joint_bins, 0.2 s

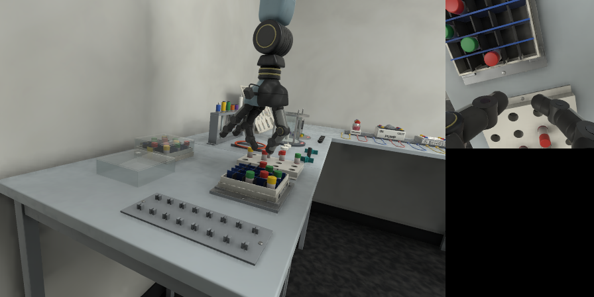R joints 7 61 0 120 3 1 6, 543 -57 95, -3 1 -100, 96 -29 -3, 28, tips 0 -27 176, 30 125 157, 0 25 178, -30 125 157. Torso joints 788. Camera 352 608 235, 41 -88 -23, -89 -44 9

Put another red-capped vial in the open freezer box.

144 128 126 121 130 131 130 47 128 128 128 128 128 128 128 128 128 128 128 128 128
